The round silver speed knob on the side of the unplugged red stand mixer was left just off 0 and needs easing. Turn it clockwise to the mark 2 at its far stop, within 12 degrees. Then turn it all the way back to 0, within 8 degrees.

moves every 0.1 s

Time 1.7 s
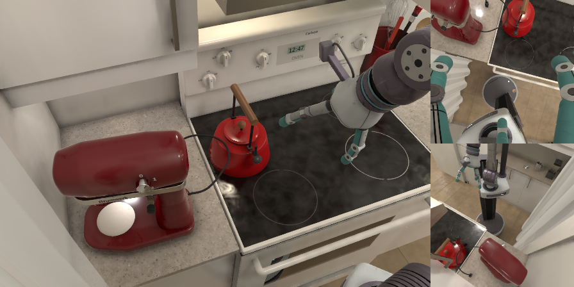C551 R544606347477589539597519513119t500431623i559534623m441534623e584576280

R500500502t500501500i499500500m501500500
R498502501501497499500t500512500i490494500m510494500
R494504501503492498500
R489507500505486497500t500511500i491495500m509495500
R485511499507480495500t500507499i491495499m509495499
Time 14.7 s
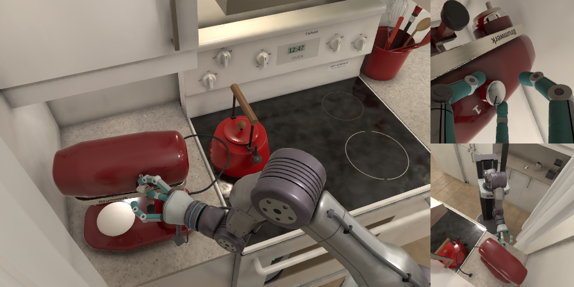C551 R459669352413515547460422452046t500470623i525515623m474515623e526606317

R501499504498501510500
R501499504t500505500i495497500m505497500
R501499503500500501500t500511500i490494500m510494500
R501499503t500511500i490494500m510494500
R501499502500500500500t500499500i499499499m502499499
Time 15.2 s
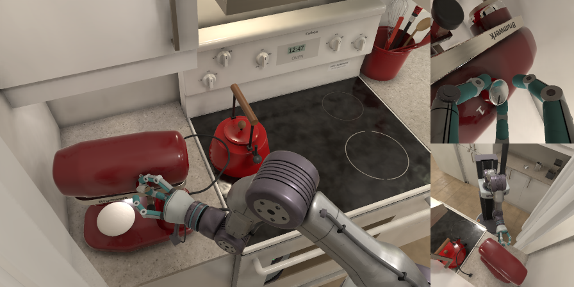C551 R459669353413508548467418454033t500477623i518511623m478513624e524610318

R501500501500500499500t500502498i496498497m507496496
R500500502502500493500t500508495i491495493m514492492
R500499502503499486500i489494494m515491493
R501499501504497478500t500509496i490494495m516491493
R501499501505495472500t500509496m516491492
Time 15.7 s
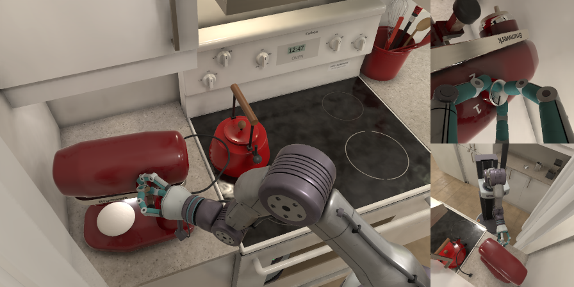C551 R459669354416527546449431448023t500478622i507504617m479512622e528603316

R501499501504493469500t500505498i503501502m511494496
R500498501503492468500t500501500i509505504m506497498
R500498501503490468500
R501499502503488470500i505503503m507496498
R501499502503489477500t500505498i499500500m509495497
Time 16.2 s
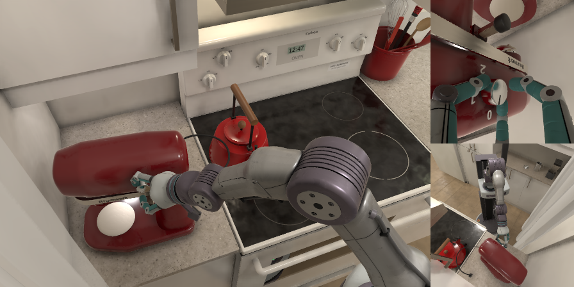C551 R460668354435567536432470434030t500477622i514508620m479512622e536594312

R501500502503491484500t500506498i496498498m511494496
R501501501502495492500t500508497i494497497m513493495
Rt500508497i494496496m515492493
Rt500509497i494497497m517491493
R500501501500500500500m517491492
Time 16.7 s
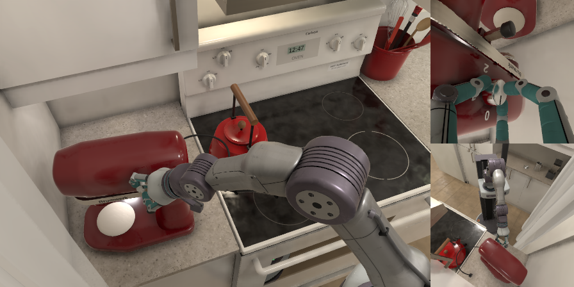C551 R460668354440573533433478429024t500478621i508504617m479512622e536595312

Rt500512496i496497498m519489491
Rt500509497i498499499m515492494
R500501500t500503499i501500500m505497498
R501501499t500498500i503502501m499500500
R501501498500499500500t500496500i505503501m497501500
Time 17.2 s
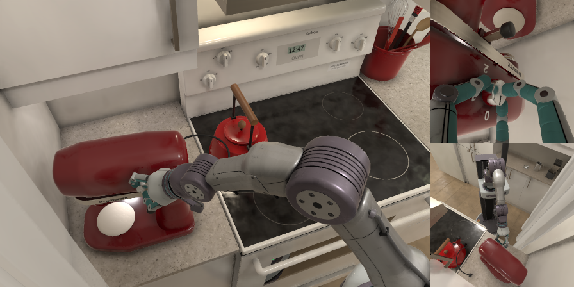C551 R461669353440573533434478429025t500477622i506504616m477513623e536594312

R501500498
R501500497i503502501
R502499496t500501500
R503499493500499500500t500499501i510505504
R505498489500498500500t500493501i516509505m496502500
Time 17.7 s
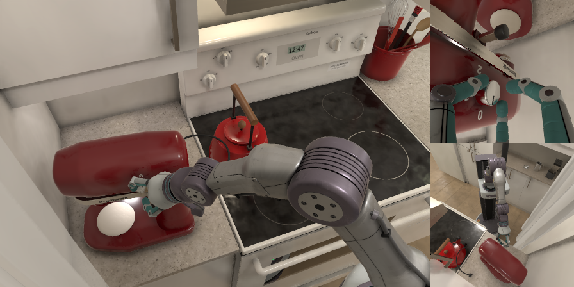C551 R461669350440573532435478427032t500475622i513508618m476514622e536594311

R509496484500497501500t500483502i524514506m488507501
R512492480501497501500t500484501i520512504m488507501
R518487478501497502500
R522482478501497504500i507504500
R522481482502498504500
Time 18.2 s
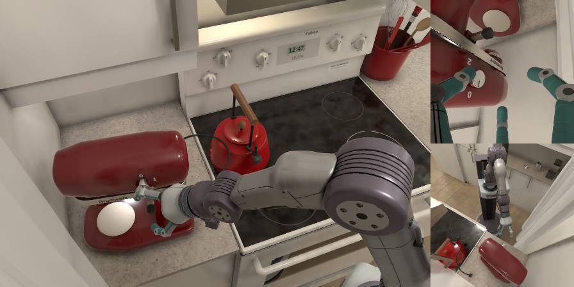C551 R468663340436570530439477424069t500458623i535520623m464521623e544586305

R519483488501499503500
R514487492501500503500
R510491495
hold
R502498501500500500500
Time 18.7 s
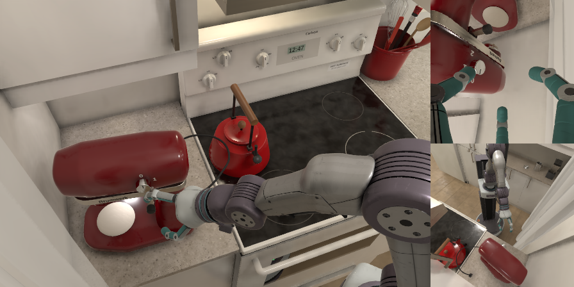C551 R475657336432567531441476423071t500458623i536521623m464521623e552582301

hold
R501500501
hold
hold
hold
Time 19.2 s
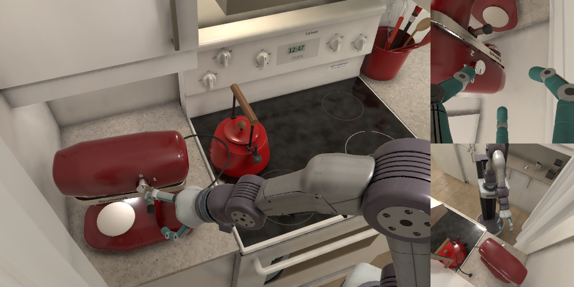C551 R475657336432567531441476423071t500458623i536521623m464521623e552582300

hold
hold
hold
hold
hold
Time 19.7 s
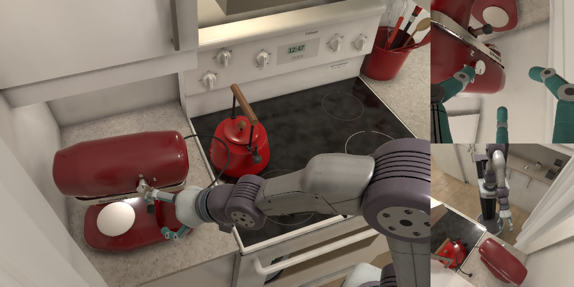C551 R475657336432567531441476423071t500458623i536521623m464521623e552582300

hold
hold
hold
hold
hold
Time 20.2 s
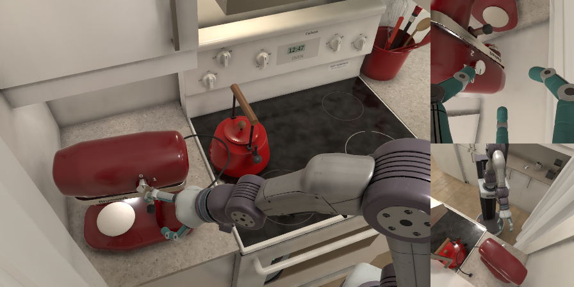C551 R475657336432567531441476423071t500458623i536521623m464521623e552582300

done
